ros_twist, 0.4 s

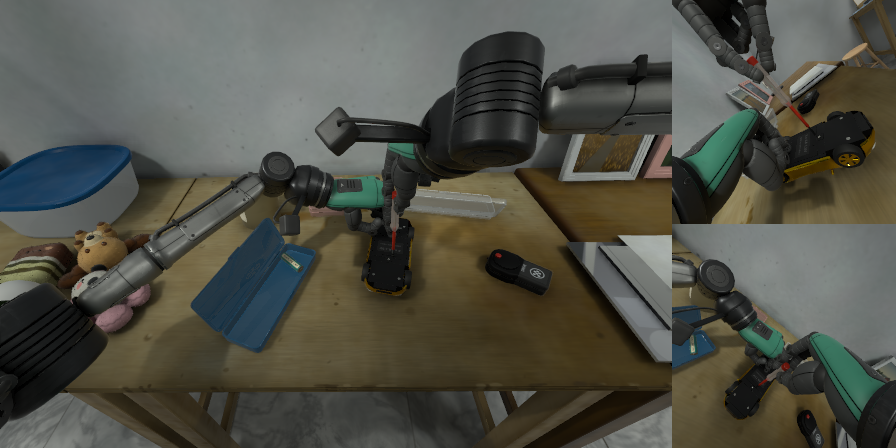R 548 -47 166, 13 2 -99, 98 12 13, 0, tips 14 45 124, 26 60 127, 5 53 124, -10 43 56, -22 42 51. L 613 -48 50, 8 -48 -87, -8 87 -49, 0, tips 21 -44 80, 17 -51 125, 6 -43 74, -10 -40 66, -22 -39 60. Base. Head 5 25. Camera 221 8 418, 74 7 -67, 8 -100 -2

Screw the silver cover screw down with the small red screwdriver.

right_twist: {linear: {x: -0.001, y: 0.001, z: 0.014}, angular: {x: 0.00, y: 0.00, z: 0.00}}
right_gripper: {position: 0.000}
right_thumb: {thumb_x: 0.000, thumb_y: 0.000, thumb_z: 0.000}
right_index: {index_x: 0.000, index_y: 0.000, index_z: 0.000}
right_middle: {middle_x: 0.000, middle_y: 0.000, middle_z: 0.000}
right_ring: {ring_x: 0.000, ring_y: 0.000, ring_z: 0.000}
right_little: {little_x: 0.000, little_y: 0.000, little_z: 0.000}
left_twist: {linear: {x: 0.000, y: 0.000, z: 0.000}, angular: {x: 0.00, y: 0.00, z: 0.00}}
left_gripper: {position: 0.000}
left_thumb: {thumb_x: 0.000, thumb_y: 0.000, thumb_z: 0.000}
left_index: {index_x: 0.000, index_y: 0.000, index_z: 0.000}
left_middle: {middle_x: 0.000, middle_y: 0.000, middle_z: 0.000}
left_ring: {ring_x: 0.000, ring_y: 0.000, ring_z: 0.000}
left_little: {little_x: 0.000, little_y: 0.000, little_z: 0.000}
cmd_vel: {linear: {x: 0.000, y: 0.000}, angular: {z: 0.000}}
head: {pan: 0.00, tilt: 0.00}
